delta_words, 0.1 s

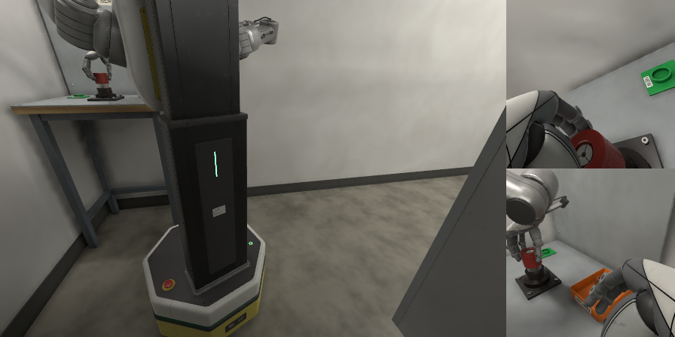R -415 -31 1141, -44 81 -40, -69 -2 72, 66, tips 12 10 134, 25 92 135, 7 92 135, -11 44 71. L -769 33 1122, 0 100 0, 85 0 53, 49, tips 13 -19 134, 24 -85 135, 6 -84 135, -11 -80 132. Base. Camera 1022, 1 43 90, 100 -1 0

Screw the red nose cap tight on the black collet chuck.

R left 1 tipaway 0 open 1t500500500i500500500m500500500r500500500 L left 2 up 1 cw 28 close 15t503462488i499524495m500515497r500503500 B500500500
